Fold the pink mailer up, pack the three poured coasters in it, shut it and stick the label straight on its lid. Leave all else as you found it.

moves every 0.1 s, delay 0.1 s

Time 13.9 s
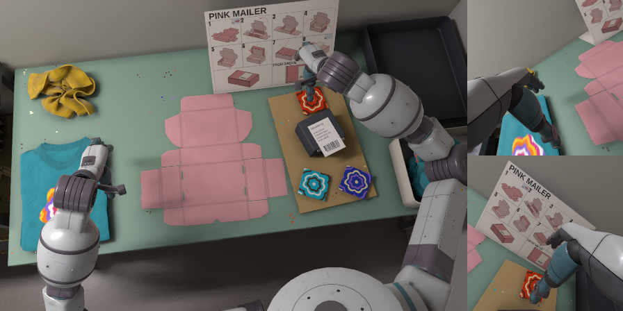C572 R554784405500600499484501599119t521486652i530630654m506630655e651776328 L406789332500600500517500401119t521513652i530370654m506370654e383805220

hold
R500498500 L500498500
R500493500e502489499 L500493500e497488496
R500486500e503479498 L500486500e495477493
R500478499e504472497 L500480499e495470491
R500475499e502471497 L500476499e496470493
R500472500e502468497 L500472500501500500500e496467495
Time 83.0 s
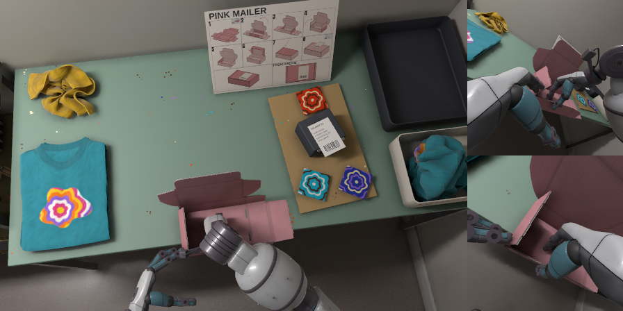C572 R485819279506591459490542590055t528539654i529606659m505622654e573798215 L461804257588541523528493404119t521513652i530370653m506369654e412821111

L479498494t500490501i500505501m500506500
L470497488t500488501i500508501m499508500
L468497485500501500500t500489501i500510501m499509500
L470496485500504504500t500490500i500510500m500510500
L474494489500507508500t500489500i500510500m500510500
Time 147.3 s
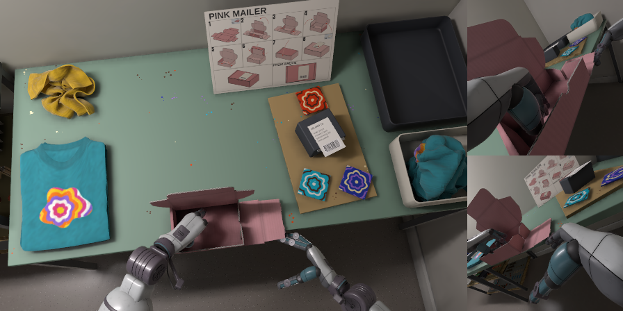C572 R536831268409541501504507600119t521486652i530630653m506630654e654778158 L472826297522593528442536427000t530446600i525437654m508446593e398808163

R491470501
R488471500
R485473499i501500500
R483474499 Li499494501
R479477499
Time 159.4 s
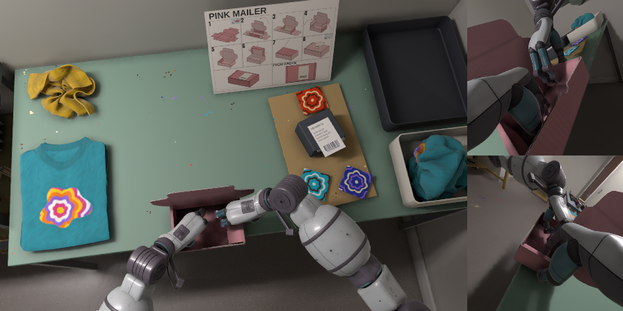C572 R502820299491600499401491489039t521531653i530589654m506592654e605775224 L472826297522593528442536427000t530446600i525437654m508446593e398808163

R502505501501500495500t500503500
R502505501500500496500
R500503502500500497500t500502500
R499502502500500498500t500502500
R499500502500500498500t500502500
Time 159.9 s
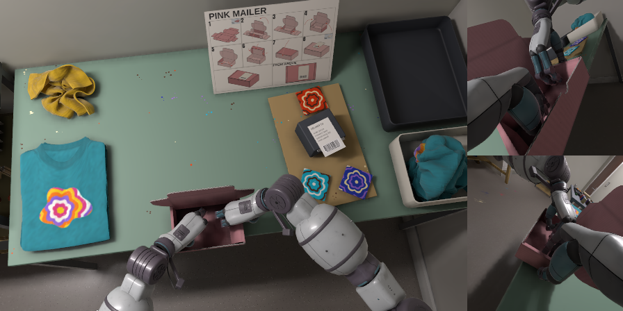C572 R502821300497600500401497489035t522535653i530589654m506592654e604773226 L472826297522593528442536427000t530446600i525437654m508446593e398808163

R499500502t500502500
hold
Rt500502500i499501500
hold
Rt499502500
hold
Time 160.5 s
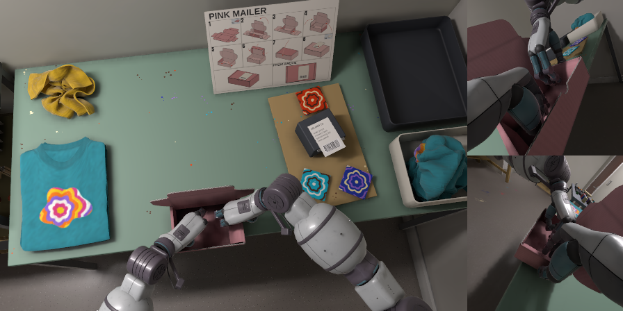C572 R502820300499600500401499489033t522538653i530591654m506592654e604773226 L472826297522593528442536427000t530446600i525437654m508446593e398808163

Ri500498500m500498500
Rt500503499i500497500 Li500499500
Ri500496500
Rt501504499m500498500
Rm500497499
Rt501505499i500496499
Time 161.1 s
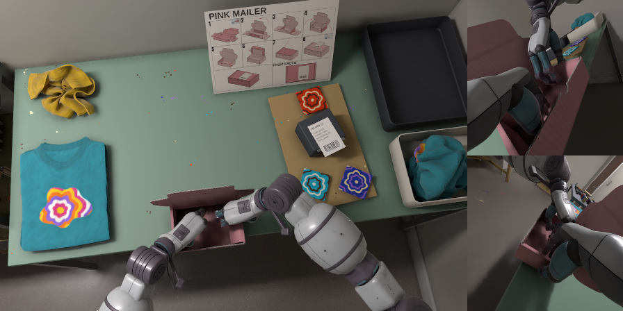C572 R502820300499600500401499489030t522539653i530589655m506590655e604773226 L472826297522593528442536427000t530446600i525437654m508446593e398808163

Rt500506498m500497499
Rt501507498i500495499
Rt501508498
Rt501508498i500495499
Rt501509498i500494499m500497499
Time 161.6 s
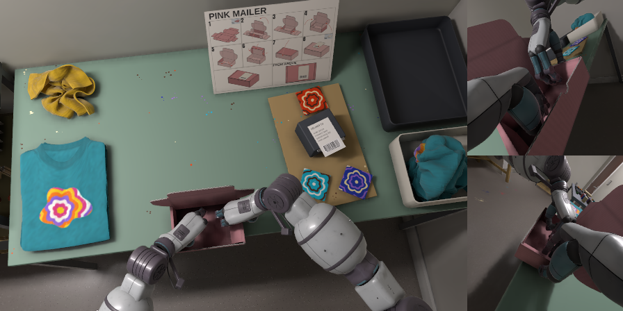C572 R502821300499600500401499489028t522540652i530588654m506589654e604773226 L472826297522593528442536427000t530446600i525437654m508446593e398808163

Rt501510497
R500501501t501511497i499493499m500497499
Rt501512497i499493499
R501501501t501512497i499492499m500497500
Rt501513496i500492498m500497499
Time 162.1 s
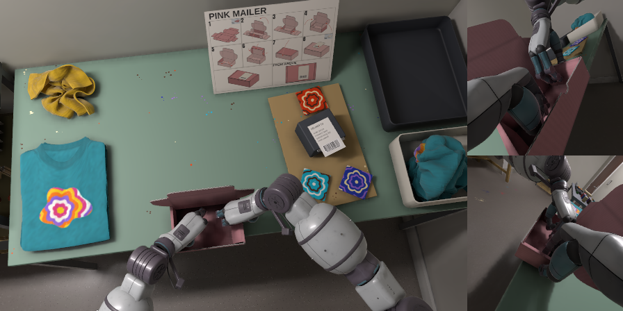C572 R503821300499600500401499489024t522542652i530586654m506587653e604773226 L472826297522593528442536427000t530446600i525437654m508446593e398808163

R501500501t501514496i500491498m500496499
R500500501t501514496i500491497m500496499
R499500501t501514496i500491498 Li499498500
Rt501514495i500490497m500496499
Rt502516494i500489497m500496499
Rt502517494i500488497m500495499
hold
Rt502518494i499487497
Rt502520493i499486496m500495499
Rt502521493m500494499
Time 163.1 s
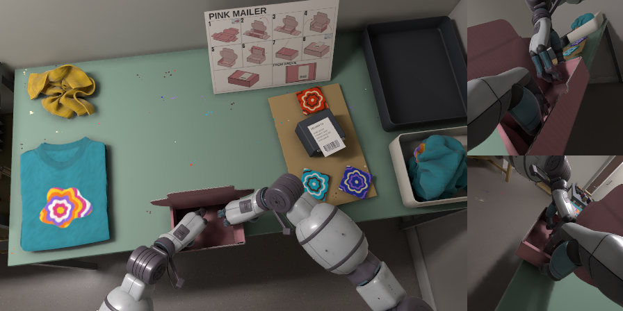C572 R503821300499600500401499489017t522546652i530583654m506583653e605773226 L472826297522593528442536427000t530446600i525437654m508446593e398808163

Rt502522492i500485496
hold
hold
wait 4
Li499497500
hold
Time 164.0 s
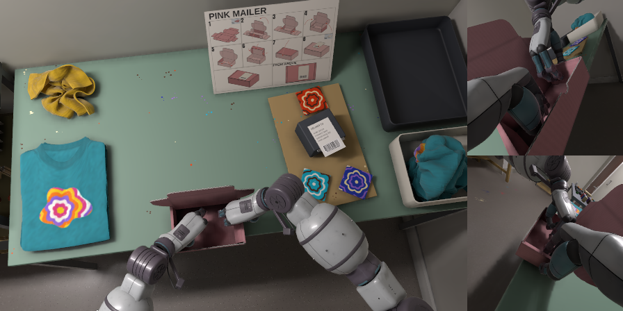C572 R504821300499600500401499489016t522546652i530582654m506582654e605773226 L472826297522593528442536427000t530446600i525437654m508446593e398808163

hold
hold
R499500501
R500500501
R501500501
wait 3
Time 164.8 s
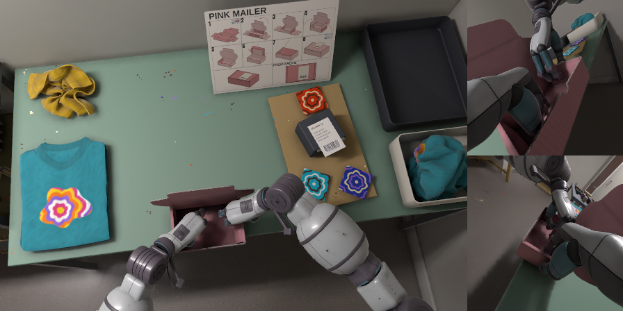C572 R504821300499600500401499489015t522546652i530582654m505583654e605773226 L472826297522593528442536427000t530446600i525437654m508446593e398808163

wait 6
R500499501
hold
Rt502522492i500484495m501493498
Li500498500
hold
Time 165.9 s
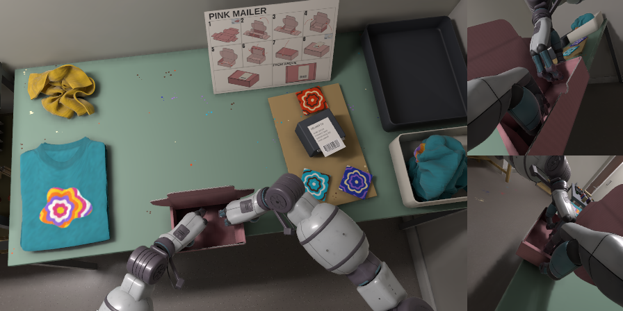C572 R504821300499600500401499489015t522547652i530582654m506583654e605773226 L472826297522593528442536427000t530446600i525437654m508446593e398808163

hold
hold
hold
hold
hold
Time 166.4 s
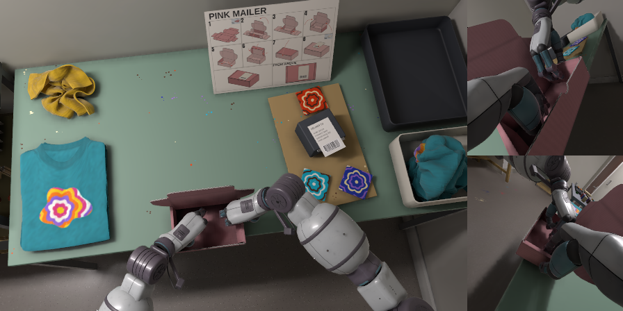C572 R504821300499600500401499489012t522548652i530580654m506581654e605773226 L472826298522593528442536427000t530446600i525437654m508446593e398808163

hold
hold
Rt502521492i499487496m500495499
Ri499487496
hold
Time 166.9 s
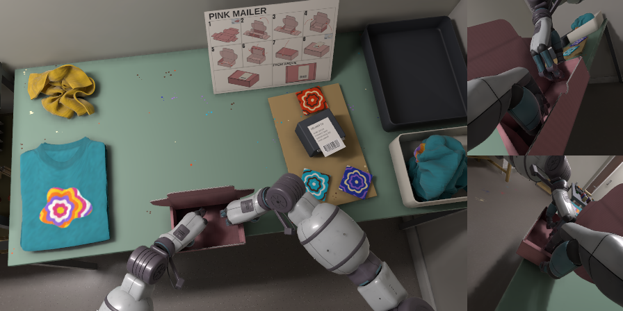C572 R504821300499600500401499489008t522550652i530577653m506578653e605773226 L472826298522593528442536427000t530446600i525438654m508446593e398808163

Rt502520492i500489496m500497499
Rt502521492m500497499 Li499497500
Ri500488496
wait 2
L500498499
L500485499498500502500
Rm500496499 L498469498496497503500
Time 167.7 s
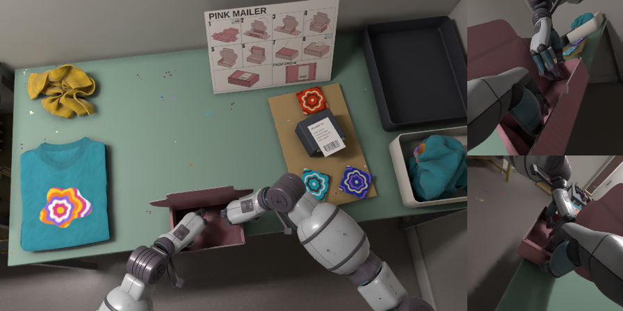C572 R504821300499600500401499489004t522552652i530576653m506577653e605773226 L472825297522594527442535427000t530446600i525438654m508446593e398808164

Rt502519492 L495459495493493504500i500499500
L493459491491489506500i500501500
R500501499t502520492i499486495m500494498 L492464488489486506500
R494501498 L491473485490483504500i500501500
R486501497 L491481482493481501500
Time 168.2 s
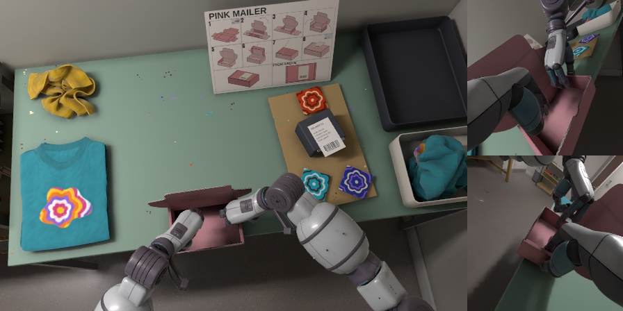C572 R504820300499600500401499489004t522552652i530576653m506577653e605773226 L469807293511598517453520414000t530446600i526439654m508446593e397804170

R481501495 L492489480495481499500
R481500495 L494493479497481497500
R482500495 L495495480500481496500e515518479
R482500496500499500500 L497498480504481496500e517520473
R483501496 L499500483509484497500
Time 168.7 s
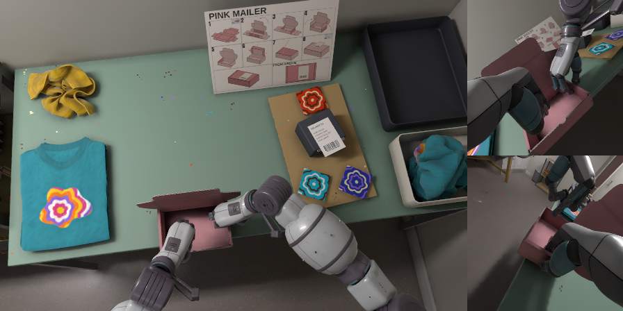C572 R495821298499600499401499489004t522552652i529576653m506577653e600774227 L465802283511598516485517403000t530445600i526440654m508446593e402809165

R483500496 L501500487514488498500
R489501497 L502501491518493498500
R495500499 L504502493520496499500
L504504495521497500500
L505504496519498501500
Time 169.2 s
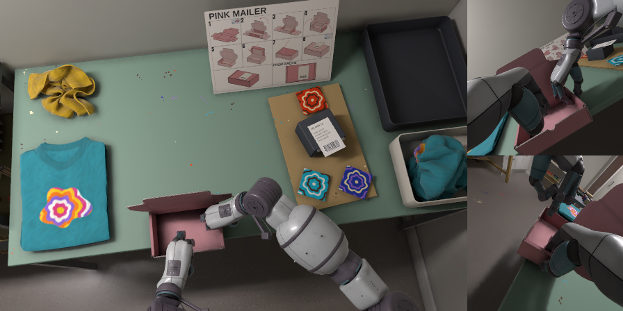C572 R489821297499600499401499488004t522552652i529576653m506577653e596775229 L466801279510590543502543410000t530445600i526440654m508446593e408818146

L503503498513499501500
hold
hold
L500501500
hold
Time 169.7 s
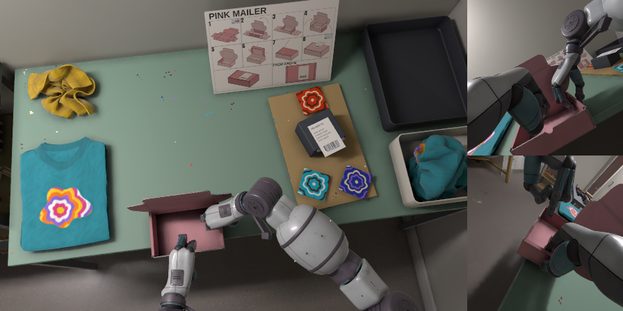C572 R489821297499600500401499488004t522552652i529576653m506577653e596775229 L466802279509582556503556417000t530445600i526440654m508446593e412822135

hold
R500500499
R500500498
hold
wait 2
B503499500
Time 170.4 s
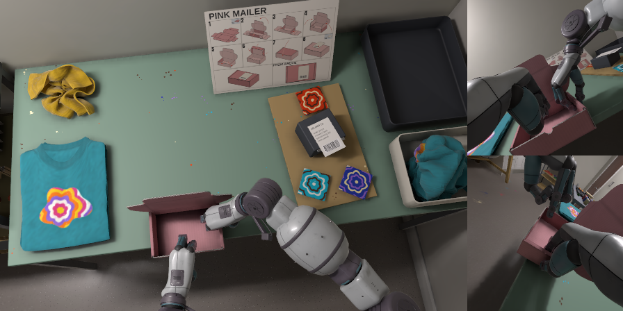C572 R489821296499600500401499488004t522552652i529576653m506577653e596775228 L466802278509582556503556417000t530445600i526440654m508446593e412822134

B511497500
B524495500
B537492500
B548489499
B556486499
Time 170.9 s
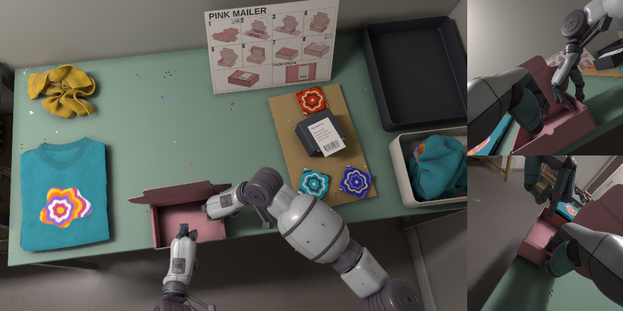C572 R490820307499600500401499488004t522552652i529576653m506577654e597775237 L467801289509582557503557418000t530445600i526440654m508446593e413822143

B562485500
L501500500 B565485500
B566485500
B563485499
B558486500
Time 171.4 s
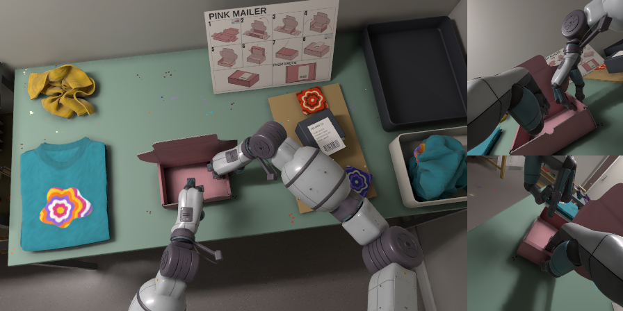C572 R494821341499600500401499488004t522552652i529576653m506577654e601775269 L472802323509582556503556417000t530445600i526440654m508446593e417822175

B550488499
B540491500
B528494500
B515497500
R500499498
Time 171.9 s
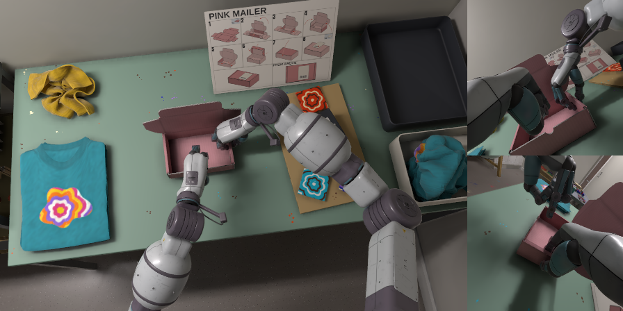C572 R497821363499600499401499488004t522552652i529576653m506577654e604775294 L474802345509582556502556417000t530445600i526440654m508446593e419822200

hold
hold
hold
hold
hold
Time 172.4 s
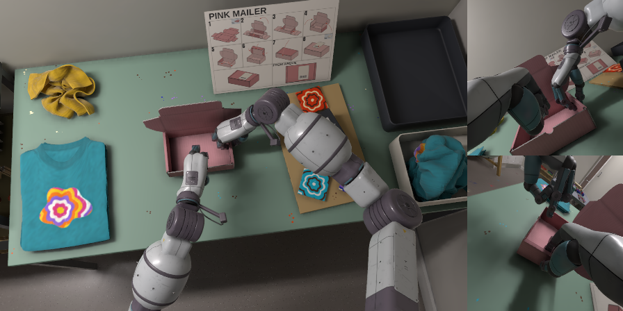C572 R497821363499600500401499489004t522552652i529576653m506577654e604775294 L474802345509582556502556417000t530445600i526440654m508446593e419822201

hold
hold
hold
hold
hold
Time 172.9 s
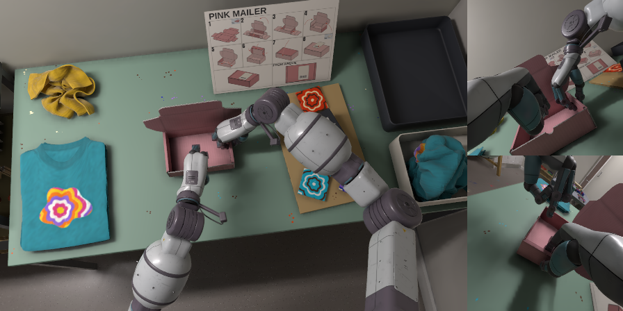C572 R497821363499600500401499488004t522552652i529576653m506577654e604775295 L474802345509582556502556417000t530445600i526440654m508446593e419822201

hold
hold
R500502500 L513501501
R500503500 L527503502
R500505500 L538506503
R501506500 L539508504500499500500
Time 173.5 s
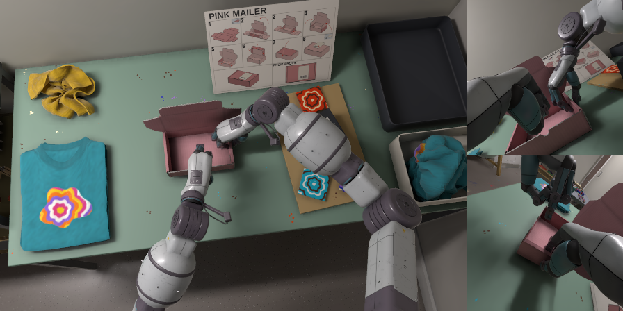C572 R497821363499600500401499488004t522552652i529576653m506577653e604775295 L479802345509582556502556417000t530445600i526440654m508446593e424823202

L533510505
L524512505e520504504
L513513504e509502500
L506513502
L502512501
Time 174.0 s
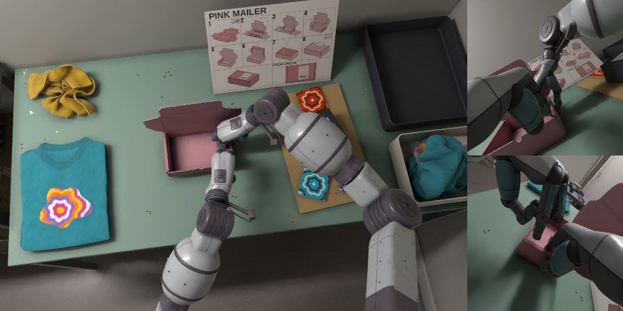C572 R497821363498600500401498488004t522552652i529576653m506577653e604775294 L494808347508582556503556417000t530445600i526440654m508446593e438826204

L500512500
L499512501
L499513501499500500500
L499513501i500502499
hold
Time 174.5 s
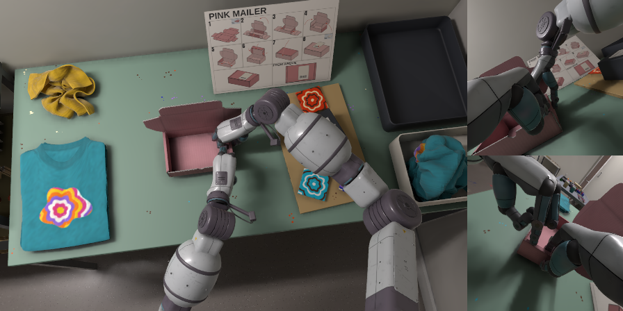C572 R497821363499600500401499489004t521553652i529576653m506577654e604775294 L495811347509582557503557418000t530445600i525438654m508446593e438827201

Li501503499
hold
Rt502516494i500487496 L500512504i501505499
Rt502512495i500489496m500496498 L500514504
R500506500t502509497i500491497 L500515504i500505498
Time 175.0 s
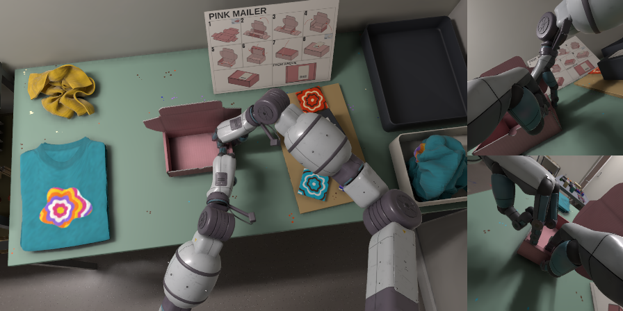C572 R497821363499600500401499489004t521553652i529576654m506577654e604775294 L495812346509581557503557418000t530445600i526436655m508446593e438827201

Rt501507498i500492498m500497499 Li501507498
R500506500t501505498i501493498
Rt501505499m500498499 Li501507498
R500507501t501504499i500494498 Li501508497
Li501509497
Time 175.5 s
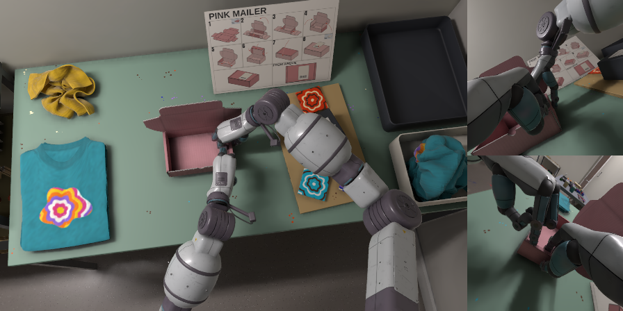C572 R497821363499600500401499489005t521552651i530577654m506578654e604775294 L495812347509581557503557418000t530445600i525438654m508446593e439827201

R500507500t501503499i500495498 Li501508497
R500507500
Ri500495499m500498500 Li501508497
R500507501m500499500 Li501507498
Ri500496499
Li501508497
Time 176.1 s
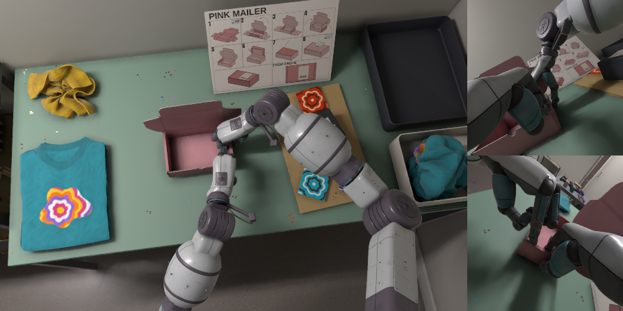C572 R497822363499600500401499489006t521551652i530577654m505578654e604775294 L495812347509581557503557418000t530446600i526439654m508446593e439827201

Li502510497
Rt501502500i500497499
Rt500501500i500499500 L499513503i502511496
R499506501t500499500i500501500m500501500 L500511503
R499505501 L500509503
R499504501t500499500i500501500m500502500 L500508502
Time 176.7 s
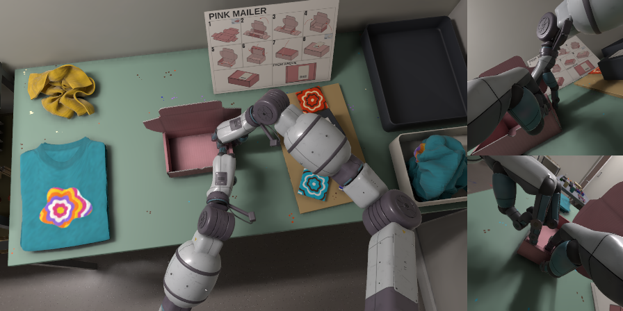C572 R497822363499600500401499489007t521550652i530577654m505578653e603775294 L495812347509582557504557418000t530446600i526440654m508446593e439827201

R498501501i500501500 L500506501
Rt500497500i500503500m500503500 L500503501
R498500500t500489500i500508500m500507500 L498494501
R499500500t500480500i500511501m500509501 L493485500
R499499500t500484501i500508501 L476482498i500505498e475494505
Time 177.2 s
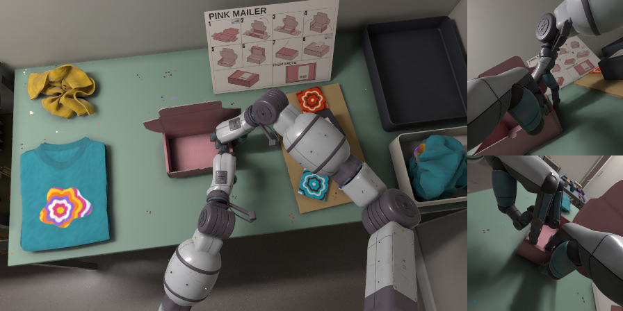C572 R496822363499600499401499489017t521545652i530581654m505583654e603776294 L494811347509582556503556417000t530446600i526443653m508446593e439827202

R499499500t500492501i500503501m500502501 L459488497i500499500e460490499
R498499499i500499500m500499500 L448497502i500498501
Ri500498500m500498500 L448504508i500498501
R499501500i500498500m500498500 L455508511
Ri500498500 L465508511
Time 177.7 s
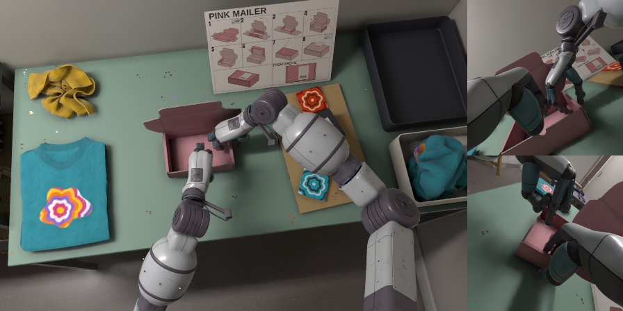C572 R495821363499600500401499488037t521530653i530588655m505588655e603775295 L475806348509582556503556417000t530446600i526441653m508446593e421822202

L481506507
L493502502
hold
hold
hold
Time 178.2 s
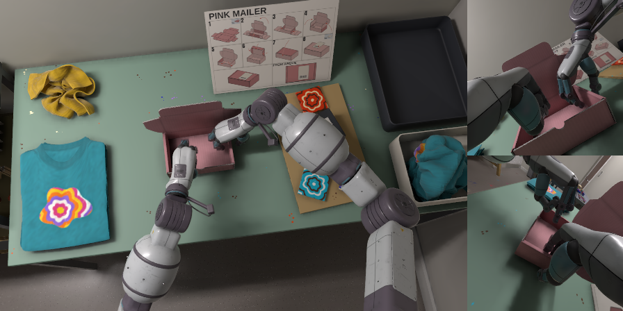C572 R495822363499600500401499488036t521530653i530586655m505586655e603775295 L465808351509582556503556417000t530446600i526440654m508446593e414820202

hold
L500502500
hold
hold
R500501500
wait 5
R500489499t500496500i500503500m500503500 L492496494495500500500
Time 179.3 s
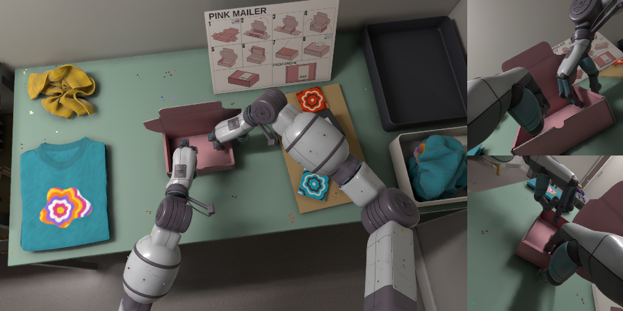C572 R495822363499600499401499488036t521530653i530586655m505586655e603775295 L465808351509582556503556417000t530445600i526440654m508446593e415820202

R501477498t500493500i500507500m500507500 L484490486490500500500
R503466496t500490500i500510500m500510500 L475483479486500500500e463480510
R507465493500502499500t500489500i500511500m500510500 L471483474483500500500e458476511
R519464489500504498500t500489500i500511500m500510500 L465482474482503501500
R531468485500506498500t500489500i500510500m500510500 L462482477483506502500
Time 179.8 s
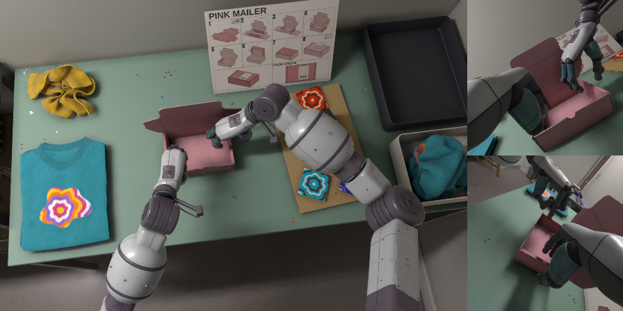C572 R497810361499600500401499489056t521520653i530597655m505597655e606772296 L456803343509591541504541409000t530445600i526440654m508446593e402813205

R541472480500508498500t500489500i500510500m500511500 L459483481485510503500
R544475478500509498500t500489500i500510500m500511500e547487482 L458484484488513504500
R547480475499509498500t501489500i500511500m501511500e549486477 L458486488490515504500
R548485474499509499500t501490500i500509500m501509500 L459488490492516504500
R549492472499509500500t500494500 L459488492493516504500
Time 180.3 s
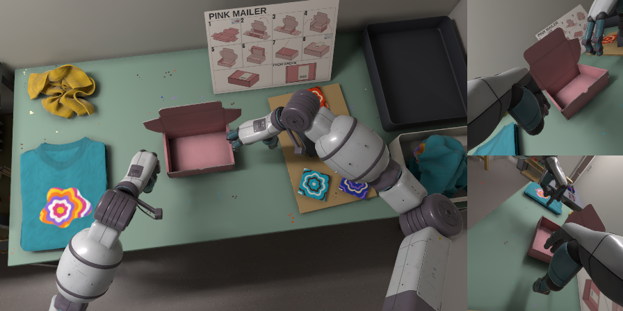C572 R516796351503600501400503503091t521502653i530614655m506614655e628765288 L436796333508598518485519403000t530445600i526440654m508446593e376793206

R550498471499509501500 L459489492493516505500
R550500470500509502500 L459488492493517505500
R550501471500509503500 L460489491493516504500e477467499
R551502474499508503500 L464489492494514503500e484474500
R553503478499508502500 L471491494494512503500
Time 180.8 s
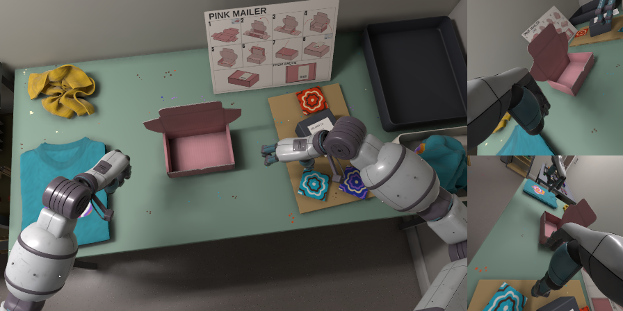C572 R542793336501600501402500519103t521496653i530619655m506619655e654759266 L415790328503600505456506410000t530445600i526440654m508446593e360773203

R555504486500507501500 L482495497
R556507492499506501500
R557507497499505500500e529461464
R557506500499505500500
R557506501500505500500
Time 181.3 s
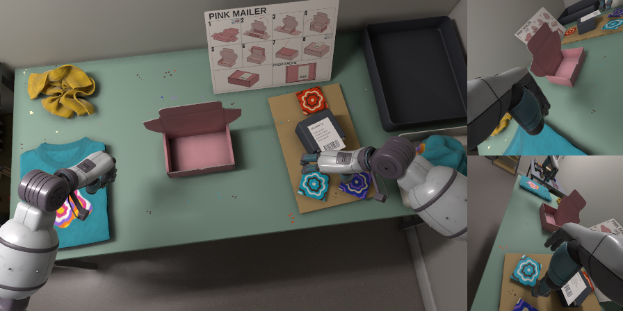C572 R570796329498600501405498531103t521496653i530619655m506619655e674742242 L407787326500600500447500415000t530445600i526440654m508446593e357768204

R555506501500505500500
R549505501500505499500 L500500500500501500500
R539505501
R522503501500502499500
R508501501
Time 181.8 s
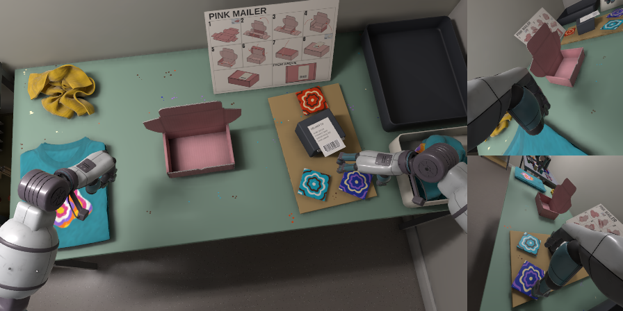C572 R596798329498600501408498539103t521496653i530619655m506619655e681724229 L407787326500600500446500416000t530445600i526440654m508446593e357768204

hold
hold
hold
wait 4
Lt500499502i499496501m500500501
Lt499502521i498481505m499499514
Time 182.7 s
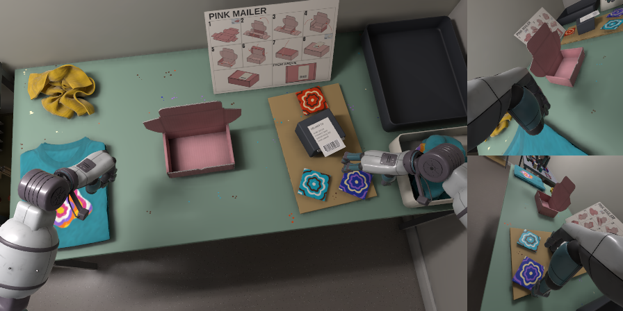C572 R598798329499600501408499540103t521496653i530619655m506619655e682722229 L407787326500600500446500416000t530445600i526440654m508446593e357768204

Lt496523546i500455505m498487538
Lt493557548i503443500m498452555
Lt494560528i505459497m498429543
Lt496542505i504475495m499441519
Lt499519497i502487497m500472502
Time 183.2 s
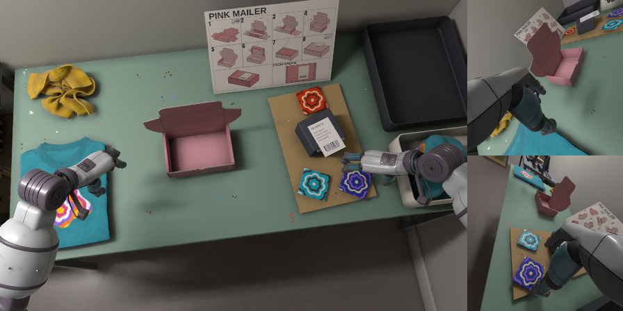C572 R598798329499600501408499540103t521496653i530619655m506619655e682722229 L407787326500600500446500416083t523495655i528383657m506400653e357768204

Li501493498m500491499
hold
hold
hold
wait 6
R500512499499501501500
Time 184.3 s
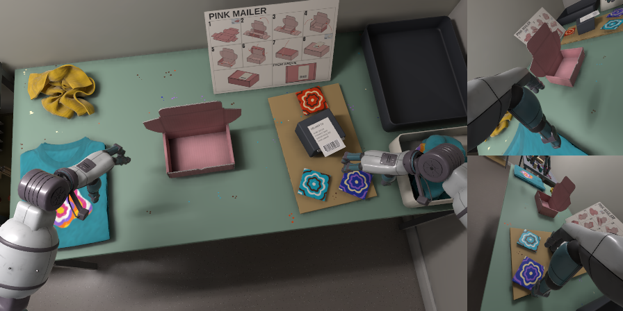C572 R598798329499600501408499540103t521496653i530619655m506619655e682722229 L407787326500600500446500416119t522514652i530370653m505370655e357768204

R500525499499503501500
R500539499 L500500500
R500542500500502500500
R500539499
R500530500
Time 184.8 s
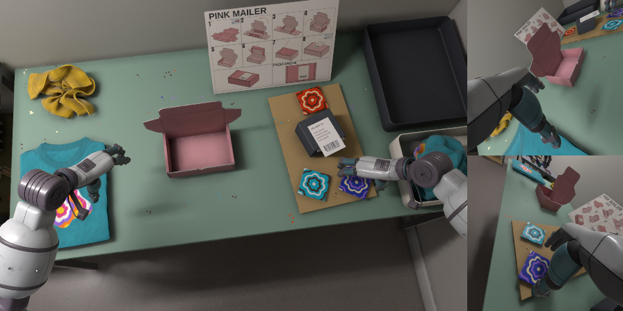C572 R598814329498600500410498543103t521496653i530619655m506619655e681728230 L407787326500600500446500416119t522514652i530370653m505370655e357768204

R499523499
R499518500
R500510500
R500504500
Rm499501500
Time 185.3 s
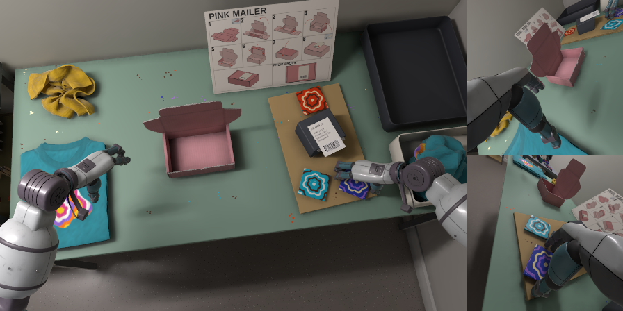C572 R597823329498600500410498543103t521496653i530619655m506619655e679734230 L407787326500600500446500416119t522514652i530370653m505370655e357768204

hold
Rt500501500i500499500m499498500
Rt500504500i500496500m500495500
hold
Rt500506500i500496500m500495500
Ri500496500
Rt500507501i500496500m500494501
Rt500508501i500496500
Ri500496500
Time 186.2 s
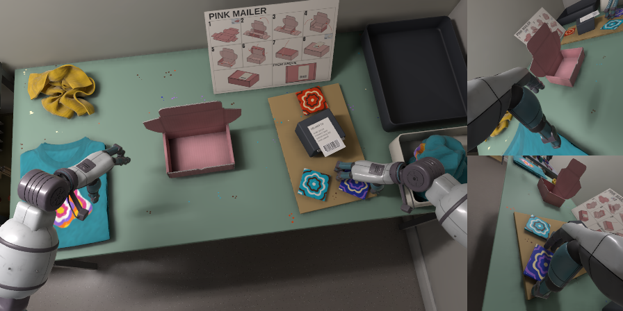C572 R597823329498600500410498543097t521497653i530612655m506618654e679734230 L407787326500600500446500416119t522514652i530370653m505370655e357768204

Ri500496500
Rt500507501i500496500
Ri500496500
Ri500496500m499500500
Rt500504501i500499500m500499500
Rt500509501i500497500m500497500
Rt501513501i500494500m500495500
